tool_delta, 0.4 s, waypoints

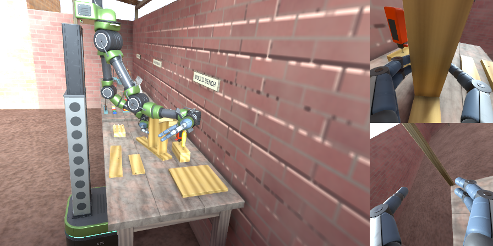R -47 390 986, -70 31 -65, -45 51 73, 94, tips 0 -56 145, 12 55 147, -12 55 146. L -186 610 1590, 61 17 -78, -79 0 -62, 68, tips 0 41 144, 12 -44 146, -12 -44 146. Base. Camera 745, 3 31 95, 100 -8 0

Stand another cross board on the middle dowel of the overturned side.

R500501500500499500501t500501500i500500500m500500500 L502500500499500501503t500502500i500498500m500498500 B500500500
